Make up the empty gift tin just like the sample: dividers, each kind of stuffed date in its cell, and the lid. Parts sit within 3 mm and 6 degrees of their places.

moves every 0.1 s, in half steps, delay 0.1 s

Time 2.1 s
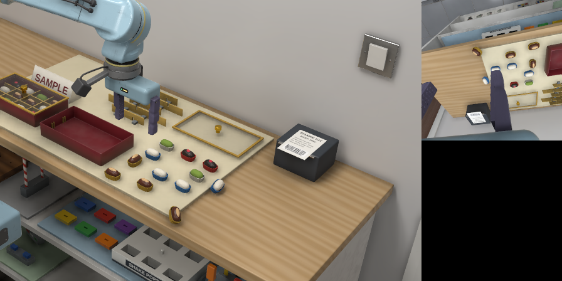C532 R472668538501600500417501556072e391609547

hold
R496502513500496500500
R491506533500488500500
R482510560500478500500
R476512582500468500500
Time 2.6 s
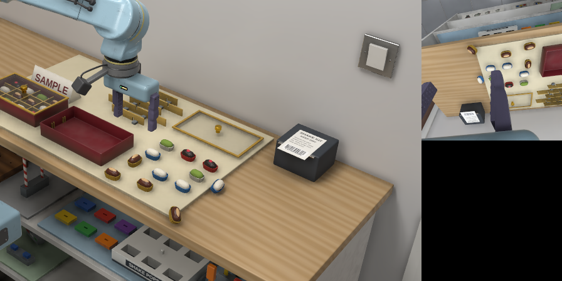C532 R470669545501600500413501549072e388608549

R470516599500462500500
R467518609500460500500
R466518612500458500500
R464518616500456500500
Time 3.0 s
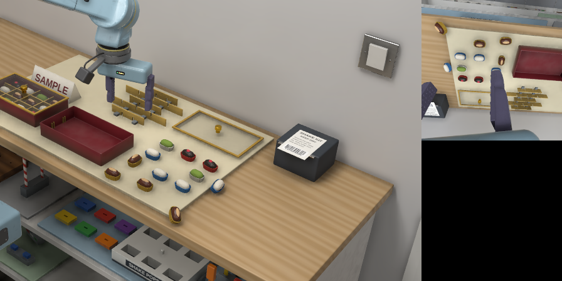C532 R464672564501600500403501525072e384607554

R465518614500456500500
R466518612499458502500
R467520615500458500500
R467518615500456500500
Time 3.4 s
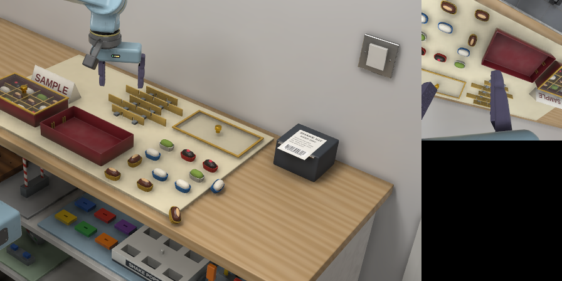C532 R455677593501600499401501488072e383607558

R465518614500456500500
R467518615500456500500
R469518610500460500500e553510510
R473516598502464501500
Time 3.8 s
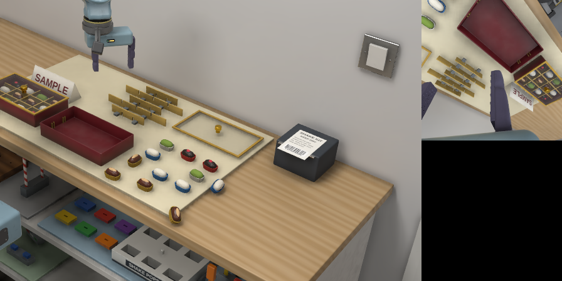C532 R447680617501600499410500457072e391609561

R479512576502472501500
R482508560500478500500
R491506533500488500500
hold
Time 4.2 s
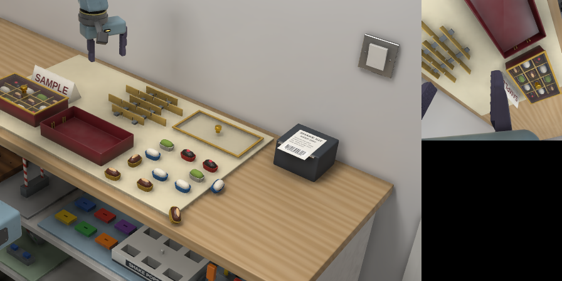C532 R443682630501600499418500442072e398611564

hold
R500500500
hold
R503502504500498500460
R513508515500496500460
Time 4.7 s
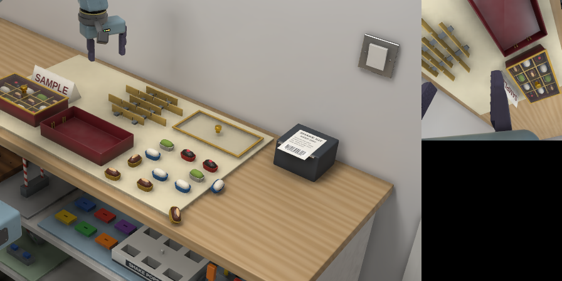C532 R443683631501600500419500442072e399611564

R527516531500492500460
R543528550500488500460
R553540561500484500461
R558556568503480499500
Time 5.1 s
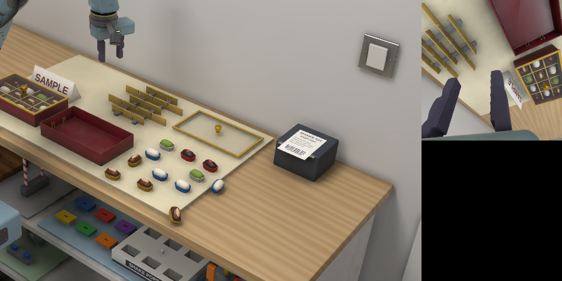C532 R451689641500600499424500435025e414617571

R556570567503478499500
R549582559500480500500
R540590550500480500500
R528590534503482499500
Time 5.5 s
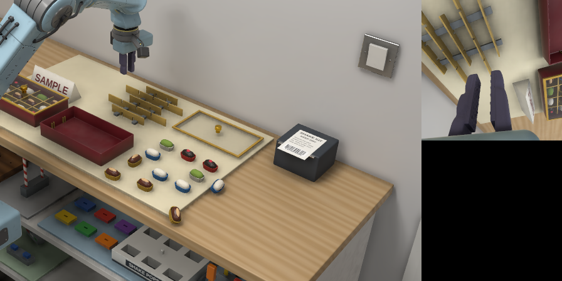C532 R462706654500600500435500424014e430630582

R517582519503484499500e543544516
R509564509501488498500
R505546504501492498500
R500520500
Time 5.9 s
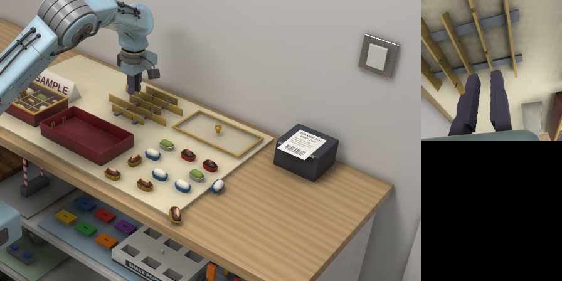C532 R464720657501600500442501419014e436637585

R498506499500498500500
R500500500
hold
R500504500
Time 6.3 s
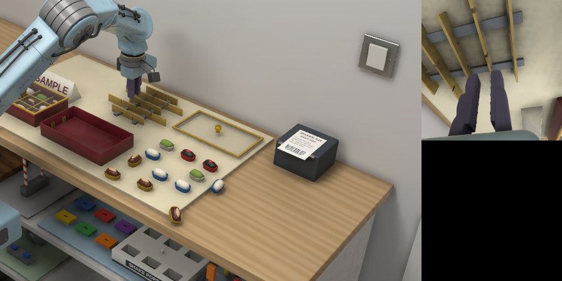C532 R464721657501600501443501418014e437638586

R500518500
R499532502
R501536503
R501532503
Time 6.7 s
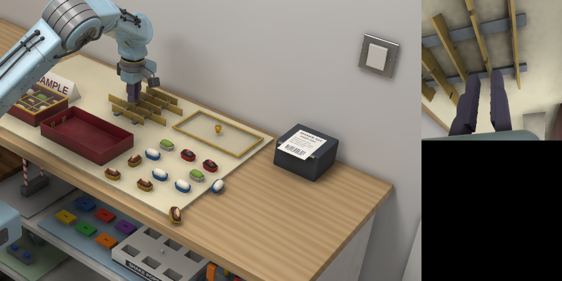C532 R464726657501600501443501418014e438639586

R502526501
R501516503
R501508503
R502504501
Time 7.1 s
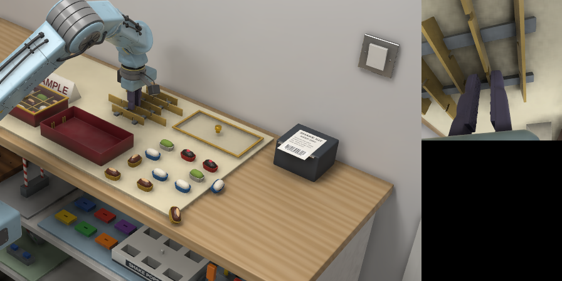C532 R464731658501600501443501418014e440642588

hold
R500500500502500501486
R500500500
R500500500500500500500
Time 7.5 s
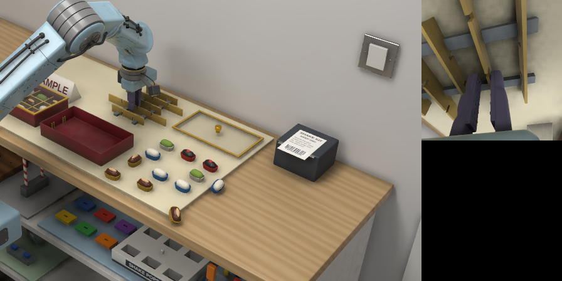C532 R464731658500600501443501418010e440642588

hold
hold
hold
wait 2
R500480500
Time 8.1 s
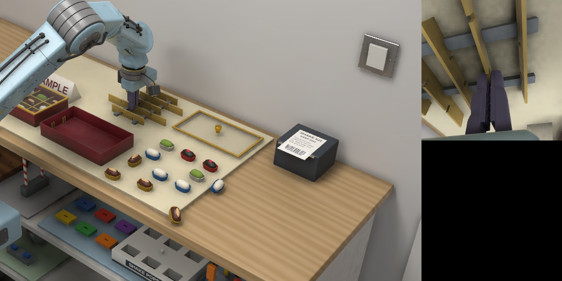C532 R464731658500600501443501418002e440642588

R499458497
R493436488
R482430473498500499500
R462446446
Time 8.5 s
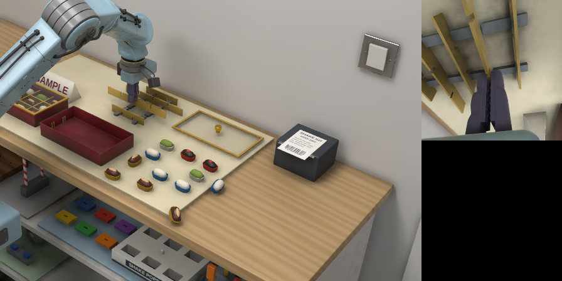C532 R464723657501600501443501418002e437638586

R443474421498500499500e454442435
R438492408499500497500e449442431
R435498404497500496500e439444437
R434500406
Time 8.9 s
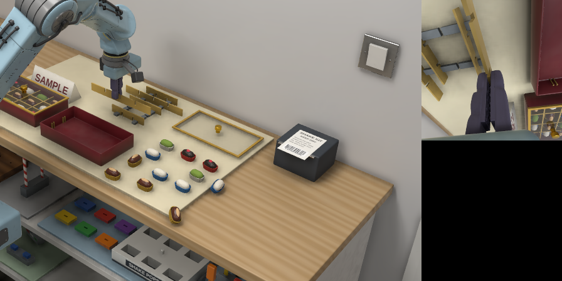C532 R452715639503600500443502418002e423622570

R435502409498500499500
R443504417498500499500
R450508429
R465518452
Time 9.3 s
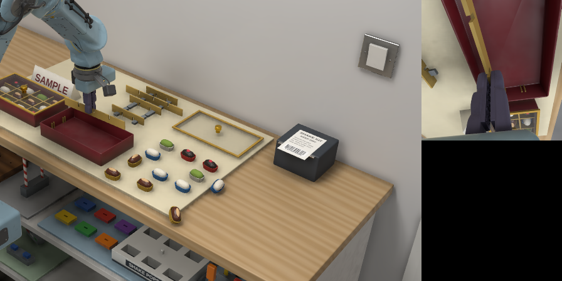C532 R439716620504600499443502418002e408614561

R482524473
R494516490498500499500
hold
hold
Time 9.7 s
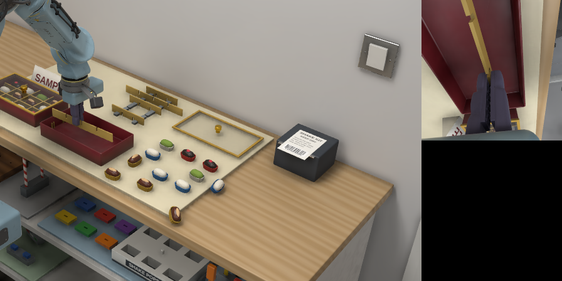C532 R435719614504600499443501418002e406613560

hold
R500508500
R498514499
R497512501502500501500
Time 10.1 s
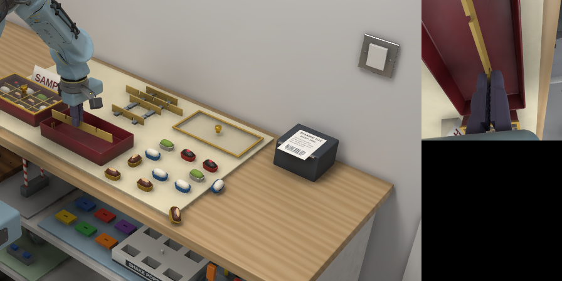C532 R435720614505600498443501418002e407613560

R496506503
R499506502503500504500
R500510500504500506500
R500514500504500506500
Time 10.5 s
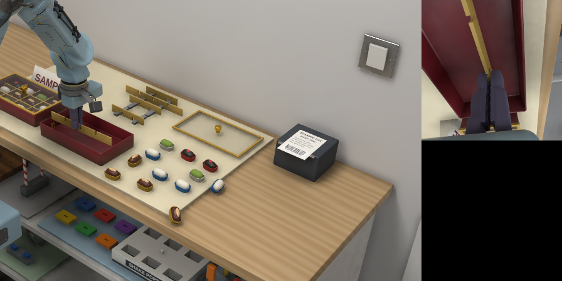C532 R435722615503600500443502418002e409614561

R500514500503500504500
R500514500
R501512498
hold
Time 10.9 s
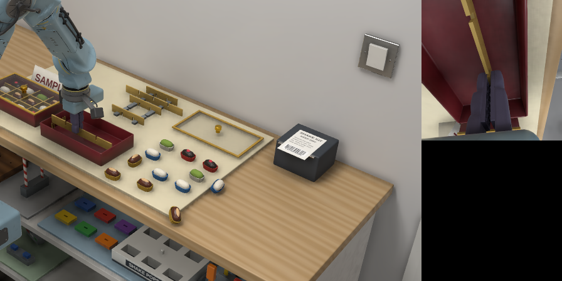C532 R434725615500600502443502418002e412615560

hold
hold
R502500501
hold
hold
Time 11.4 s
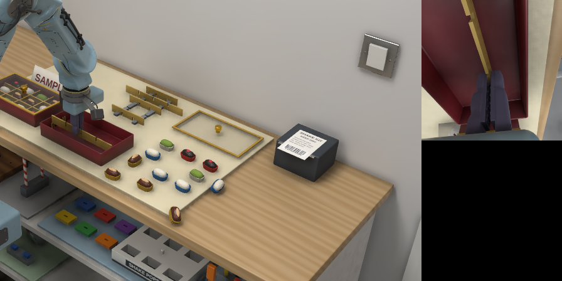C532 R435726615500600502443502418002e413616561

hold
hold
R500502500
hold
hold
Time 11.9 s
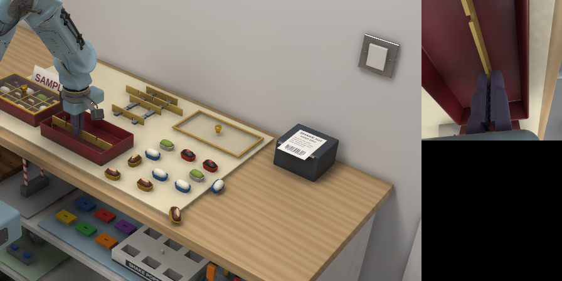C532 R435726615500600502443502418002e413616561

hold
R500506500
R498512499
R499514502
R499514502
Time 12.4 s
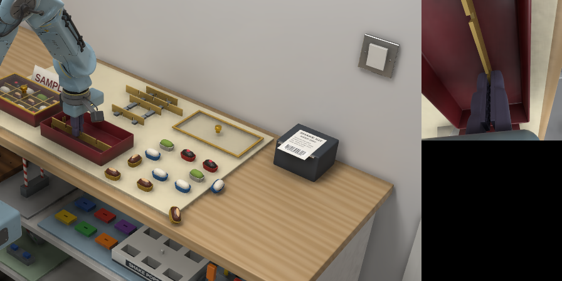C532 R435728615501600502443502418002e414617562

R500512500
R500510500500500500510
R500504500500500500508
R500502500
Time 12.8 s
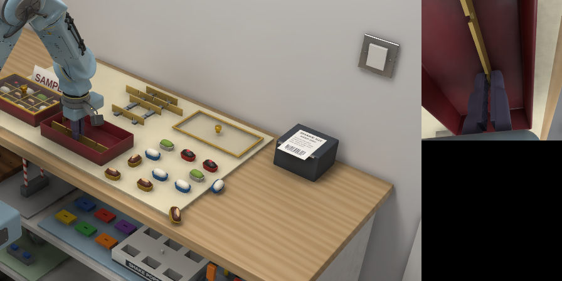C532 R434730615500600502443501418010e416617562

hold
hold
hold
R498478499
R500456500
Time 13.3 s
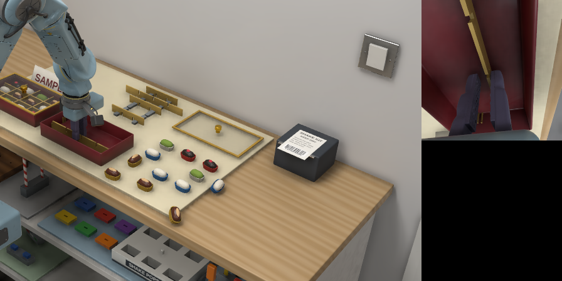C532 R434730615500600502443501418014e416617562

R510440516
R528438538e495498493
R548458566
R563482586
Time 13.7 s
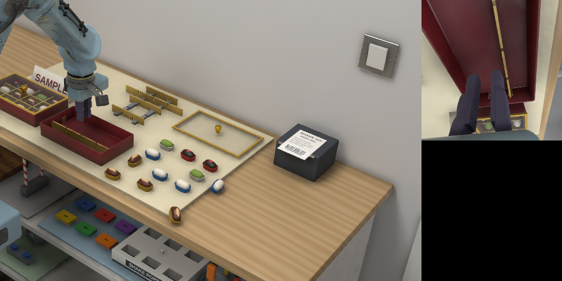C532 R438717620501600502443502418014e411615560

R570498598
R568500598
R568500598
R570502598
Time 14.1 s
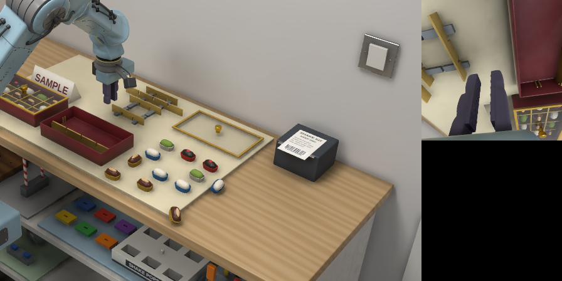C532 R453716641500600501443501418014e426624570

R568502598
R568502598
R564508589
R554514573
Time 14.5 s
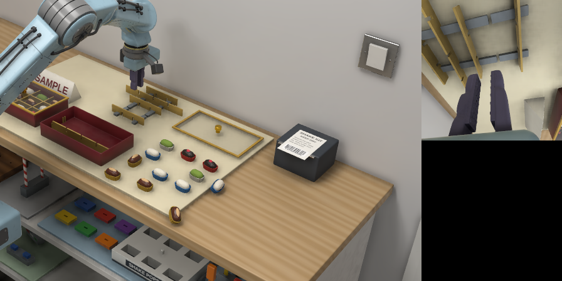C532 R468717664500600501443501418014e438641591

R537522551
R519528529e518538527
R508518511
hold
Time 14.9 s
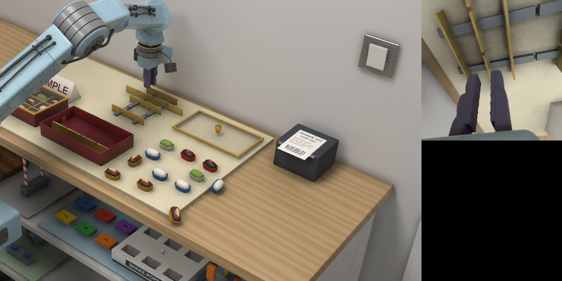C532 R474721672500600501443501418014e441650598

R500500500
hold
R500504500
R499516502
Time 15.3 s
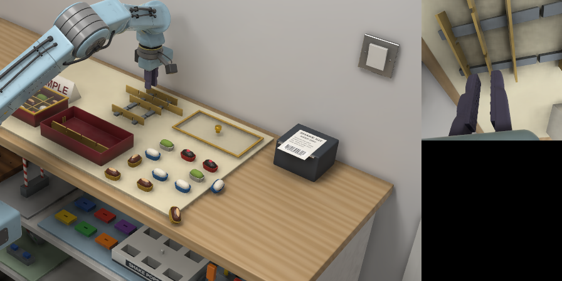C532 R474722672501600501443501418014e441650598

R501532503
R503538504
R503534504
R501524503
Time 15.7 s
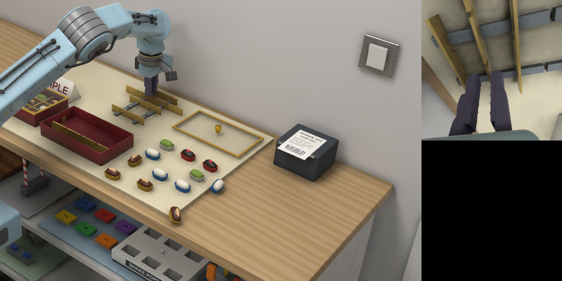C532 R474729672501600501443501418014e443653600

R502518501
R502510501
R502504501
hold
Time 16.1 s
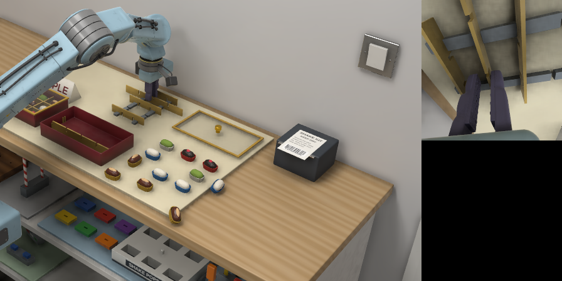C532 R474731673501600501443501418014e444654600

R500500500500500500486
hold
hold
hold
hold
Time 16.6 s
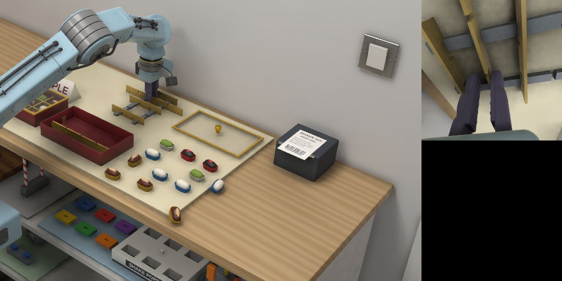C532 R474731673501600501443501418014e444654600

hold
hold
hold
hold
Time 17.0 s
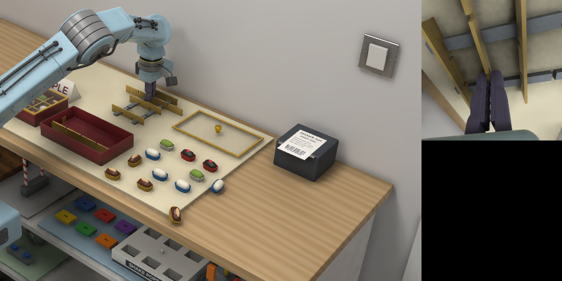C532 R474731673501600501443501418003e444654600

hold
hold
hold
R500478500
R499452497
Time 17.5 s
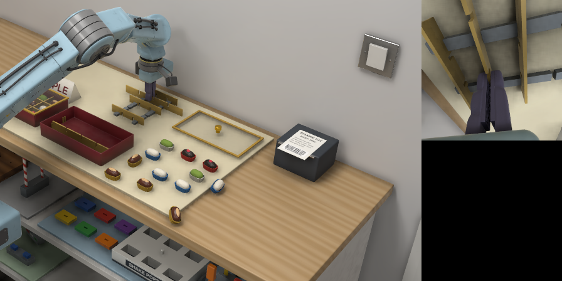C532 R474731673500600501443501418002e444654600

R487432480
R473428460498500499500
R453448433496500498500
R437480414e469428423
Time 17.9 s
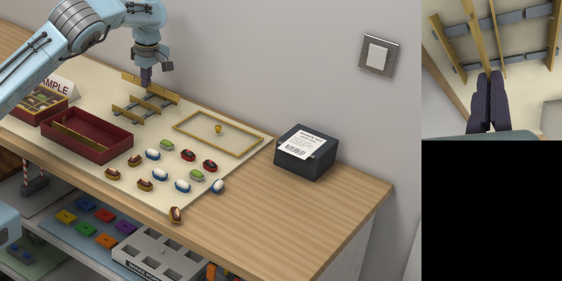C532 R470717666501600501443502418002e439645595

R432496402498500499500e464432418
R430500397498500499500e453432422
R426500395496500498500e442434427
R429500399e437442434
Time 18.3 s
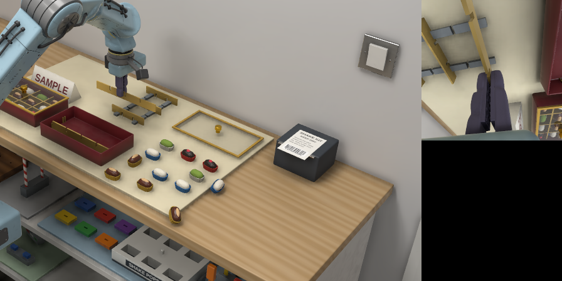C532 R456715645503600500443501418002e431629578

R433504405498500499500e433450441
R441506416498500499500e438458454
R456516439
R475524464
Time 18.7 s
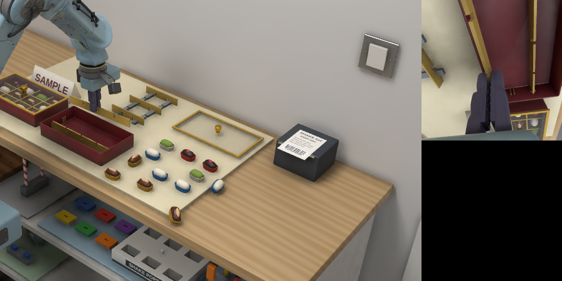C532 R442717624504600498443501418002e415617564

R491520487
R497506496
hold
hold
R500506500
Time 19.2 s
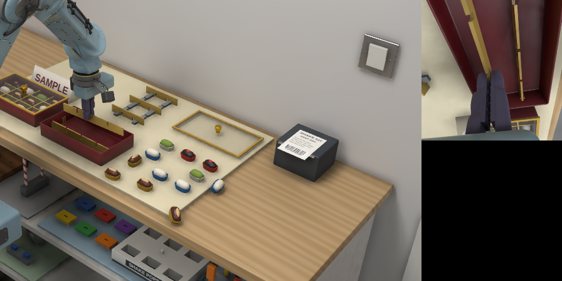C532 R440719622504600498443501418002e415617564

R497514501
R496514503
R496508503
R499506502504500502500
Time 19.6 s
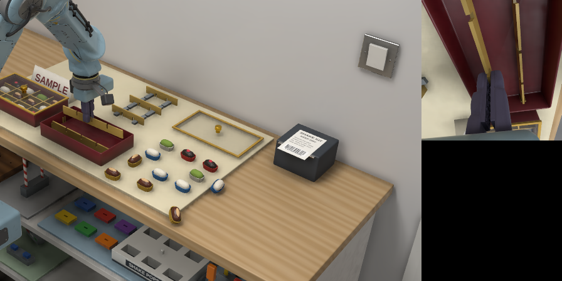C532 R440722623504600498443501418002e416618565

R500508500505500504500
R501512498504500506500
R501516498
R500514500
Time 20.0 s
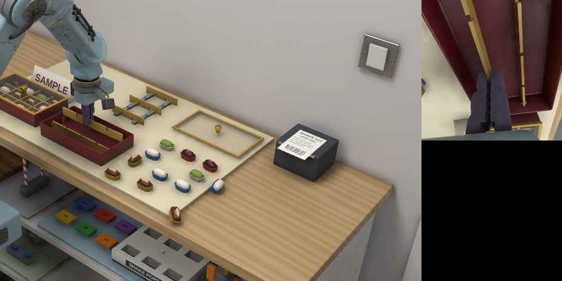C532 R440724623500600501443501418002e419619564

R500510500
R500506500
hold
R500500500
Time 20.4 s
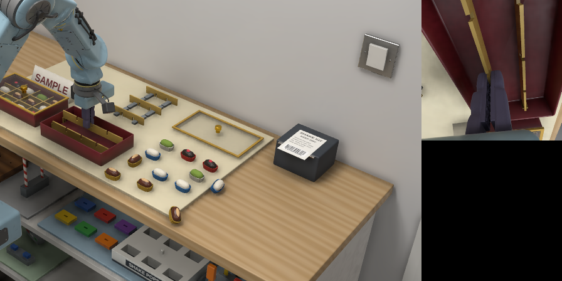C532 R440726623500600501443501418002e420620565

hold
hold
R500506500
R500514500
R500516500
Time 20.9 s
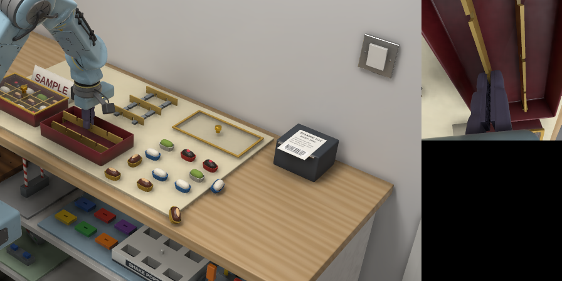C532 R440727623500600501443501418002e420620565

R499514502
R500512500
R500510500502500501510
R500504500502500501508
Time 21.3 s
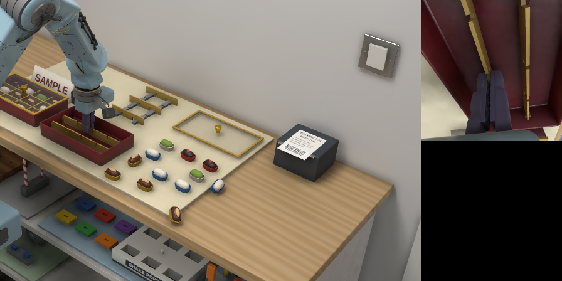C532 R440730623500600501443501418008e422621566

hold
R500500500
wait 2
R498478499
R500454500
